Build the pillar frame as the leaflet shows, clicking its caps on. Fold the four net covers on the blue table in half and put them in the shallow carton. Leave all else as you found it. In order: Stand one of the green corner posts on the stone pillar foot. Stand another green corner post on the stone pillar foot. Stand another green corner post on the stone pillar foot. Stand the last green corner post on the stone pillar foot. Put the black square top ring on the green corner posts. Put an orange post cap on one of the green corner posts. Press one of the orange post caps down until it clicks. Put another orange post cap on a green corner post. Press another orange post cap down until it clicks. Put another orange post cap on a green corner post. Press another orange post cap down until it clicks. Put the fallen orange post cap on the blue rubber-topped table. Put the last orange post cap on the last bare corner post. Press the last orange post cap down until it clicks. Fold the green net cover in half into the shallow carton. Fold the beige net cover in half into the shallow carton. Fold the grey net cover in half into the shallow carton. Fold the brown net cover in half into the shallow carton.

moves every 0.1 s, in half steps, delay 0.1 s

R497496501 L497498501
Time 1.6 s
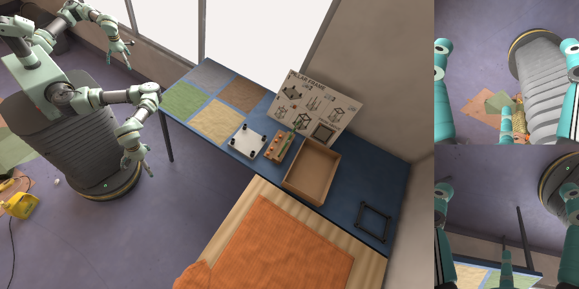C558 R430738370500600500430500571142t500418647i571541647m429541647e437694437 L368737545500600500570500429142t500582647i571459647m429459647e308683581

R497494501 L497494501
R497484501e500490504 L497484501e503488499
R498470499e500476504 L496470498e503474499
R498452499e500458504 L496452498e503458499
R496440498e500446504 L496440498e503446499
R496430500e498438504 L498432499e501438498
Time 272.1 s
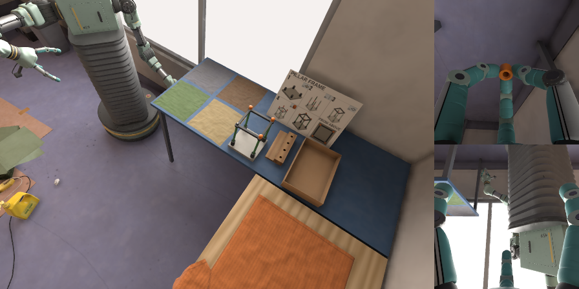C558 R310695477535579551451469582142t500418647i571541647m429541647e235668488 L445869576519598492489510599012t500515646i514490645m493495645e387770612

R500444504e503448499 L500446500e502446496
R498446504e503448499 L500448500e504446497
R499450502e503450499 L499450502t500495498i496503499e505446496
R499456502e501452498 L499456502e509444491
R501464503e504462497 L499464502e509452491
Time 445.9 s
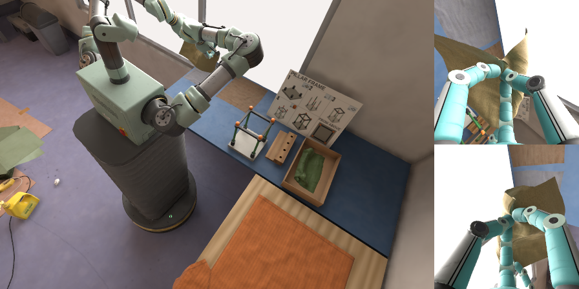C558 R511672497541571558415553496008t500504645i515509645m486508644e539617416 L483672527552570548511439578008t500499646i514490645m486490645e388614517

B489471428
B488470424
B488470423
B489472425
B490474431
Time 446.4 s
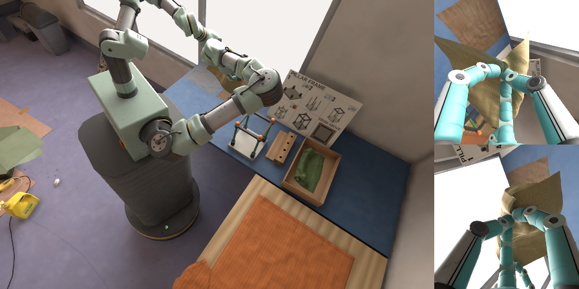C558 R541672457554571546417553517008t500504645i515509645m486508644e546617373 L522672493563571533530439573008t500499646i514490645m486490645e426614509

B491477440
B493481452
B495487466
B498493481
B501497491
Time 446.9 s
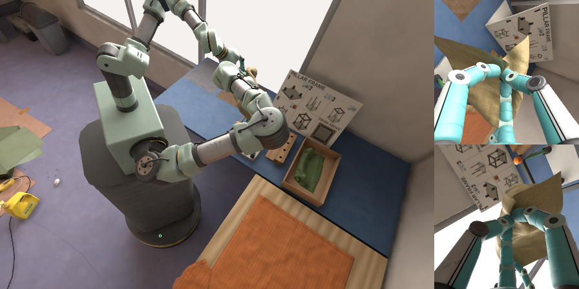C558 R556672422562570534422553534008t500504645i515509645m486508644e545617339 L544672460568571521544438565008t500499646i514490645m486490645e454614496

B505498488
B510496475
B515493460
B520490447
B523488437
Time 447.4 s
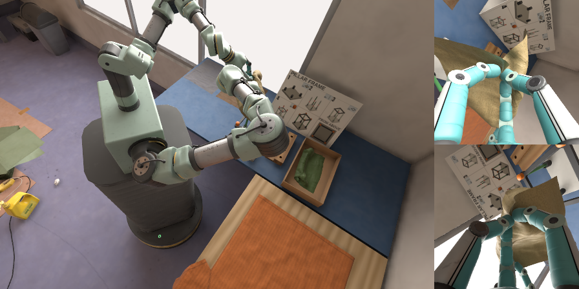C558 R562672414565570529425553539008t500504645i515509645m486508644e546618330 L553672454570570515549439562008t500499646i514490645m486490645e467614494

B526486429
B528485424
R493494501500500500500 B529485421
B528485421
B527485424
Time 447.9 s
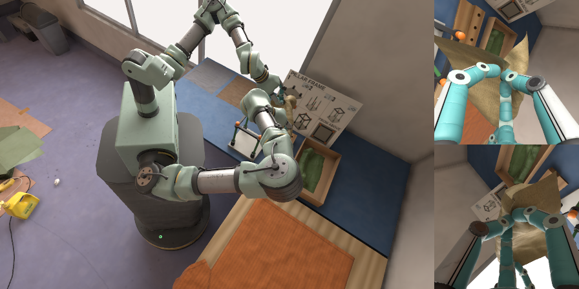C558 R585672377570571512437553557008t500504645i515509645m486508644e547617301 L586672417571571497563439548008t500499646i514490645m486490645e512614479

Li495505497 B525486430
B523488438
B519491449
B514493461
B509496475
